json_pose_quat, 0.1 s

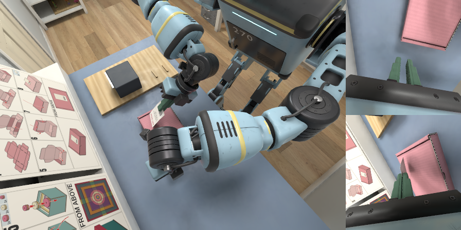R 560 -41 146, 57 -31 -77, -67 37 -64, 0. L 672 131 123, -1 0 -100, -98 22 1, 14. Camera 723 239 687, -28 -38 -88, -73 68 -6
{"right": {"position": [0.560, -0.041, 0.146], "rotation": [0.175, -0.480, 0.808, -0.294], "gripper": 0.000}, "left": {"position": [0.672, 0.131, 0.123], "rotation": [0.004, 0.626, -0.780, -0.003], "gripper": 0.014}}

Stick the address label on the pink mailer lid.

{"right": {"position": [0.554, -0.015, 0.136], "rotation": [0.246, -0.568, 0.723, -0.307]}, "left": {"position": [0.672, 0.131, 0.122]}}
